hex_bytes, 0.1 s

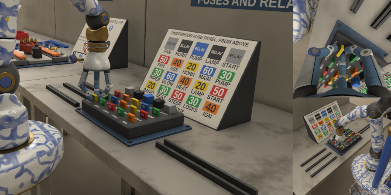R -156 318 1029, -3 100 -3, 80 4 60, 17, tips 0 -21 145, 11 9 144, -12 9 144. Base. Camera 1258, 1 29 96, 100 -3 0

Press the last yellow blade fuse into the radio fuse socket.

7F97FC797800800800C8D800800800800800800800800800800800800
